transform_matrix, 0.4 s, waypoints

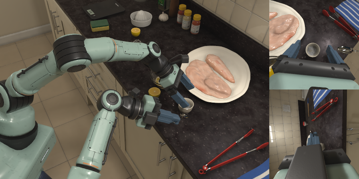R 532 226 1041, 89 26 -38, -25 -42 -87, 1. L 557 393 992, 70 -6 -71, -8 -100 0, 90. Camera 551 -339 1722, -19 68 -70, 96 26 0
right matrix: 0.385 -0.250 0.888 0.532 -0.870 -0.419 0.260 0.226 0.307 -0.873 -0.378 1.041; gripper: 0.001
left matrix: 0.707 -0.077 0.703 0.557 -0.052 -0.997 -0.058 0.393 0.705 0.005 -0.709 0.992; gripper: 0.090

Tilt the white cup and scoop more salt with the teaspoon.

right matrix: 0.385 -0.249 0.889 0.532 -0.870 -0.418 0.260 0.226 0.307 -0.874 -0.378 1.041; gripper: 0.000
left matrix: 0.707 -0.077 0.703 0.562 -0.051 -0.997 -0.058 0.392 0.705 0.005 -0.709 0.955; gripper: 0.080
